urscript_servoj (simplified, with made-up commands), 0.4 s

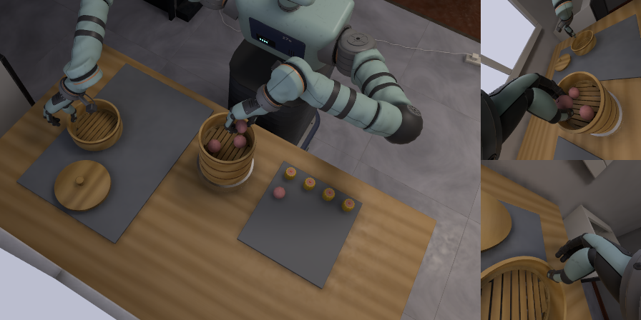R joints 120 73 -106 81 -129 82 -120, 686 -382 889, 0 0 -100, 71 -71 0, 28, tips 13 19 105, 18 60 105, 3 60 105. L joints 115 68 -59 112 122 -89 57, 512 78 1032, 0 1 -100, -72 70 1, 23, tips 13 -22 104, 18 -58 105, 3 -58 105. Torso joints 110. Base. Camera 1006 289 1916, -41 -17 -89, -50 86 7
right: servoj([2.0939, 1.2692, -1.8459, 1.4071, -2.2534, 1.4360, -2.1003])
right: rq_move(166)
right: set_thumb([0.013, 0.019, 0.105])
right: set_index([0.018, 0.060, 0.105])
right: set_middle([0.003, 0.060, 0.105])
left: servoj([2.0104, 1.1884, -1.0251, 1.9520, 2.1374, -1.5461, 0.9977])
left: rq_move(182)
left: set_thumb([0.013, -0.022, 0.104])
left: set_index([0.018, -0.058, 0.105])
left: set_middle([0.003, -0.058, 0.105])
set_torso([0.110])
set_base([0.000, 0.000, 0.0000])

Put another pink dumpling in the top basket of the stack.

right: servoj([2.0950, 1.2701, -1.8460, 1.4090, -2.2537, 1.4370, -2.1001])
right: rq_move(165)
right: set_thumb([0.013, 0.019, 0.104])
right: set_index([0.018, 0.059, 0.105])
right: set_middle([0.003, 0.060, 0.106])
left: servoj([1.9679, 1.0490, -1.0616, 1.9745, 1.9845, -1.4700, 1.0421])
left: rq_move(228)
left: set_thumb([0.014, -0.031, 0.102])
left: set_index([0.018, -0.051, 0.103])
left: set_middle([0.003, -0.057, 0.104])
set_base([0.000, 0.000, -0.0001])
